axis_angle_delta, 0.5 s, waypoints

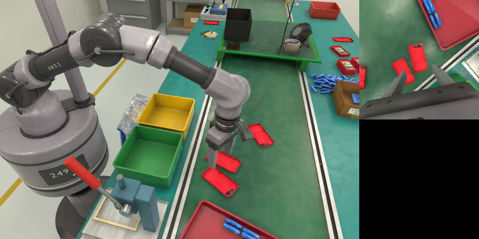R 429 457 130, 0 0 -100, 24 -97 0, 73. Camera 773 115 736, -64 36 -68, 50 87 -1

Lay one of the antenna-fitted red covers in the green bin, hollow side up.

position: 0.9 0.2 -8.0
